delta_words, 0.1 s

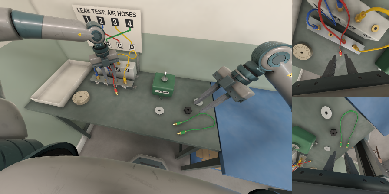R 237 418 247, -47 87 -13, 26 0 -96, 34. L -199 480 458, 4 100 -9, 92 0 40, 34. Camera 1401, 0 82 58, 100 0 0

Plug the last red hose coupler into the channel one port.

R right 0 L left 1 down 6 near 1 tipnear 1 tipright 1
